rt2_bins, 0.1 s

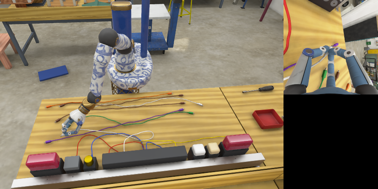R 546 -362 62, 47 -69 -55, -57 -71 40, 2, tips 0 -13 146, 1 1 140, -11 7 146. Base. Camera 1170 -39 962, -69 10 -72, 12 99 2

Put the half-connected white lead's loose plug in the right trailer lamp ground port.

0 132 125 129 127 128 141 255 128 128 128 128 128 128 128 128 128 128 128 128
